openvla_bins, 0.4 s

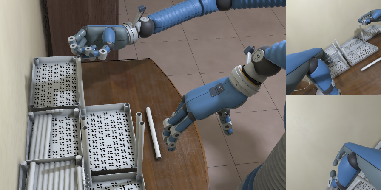R -208 -145 1623, -28 63 -72, -96 -21 19, 10, tips 30 49 176, 32 101 178, 11 70 119, -18 65 106. L 169 111 1365, -4 75 66, 99 -7 13, 154, tips 27 17 196, 37 -167 198, 7 -168 200, -22 -169 194. Camera 1978, 4 -75 -67

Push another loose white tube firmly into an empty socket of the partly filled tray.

128 128 127 128 128 128 17 128 128 128 128 128 128 128 128 128 128 128 128 128 128 128 128 128 128 255 128 128 128 128 128 128 128 128 128 128 128 128
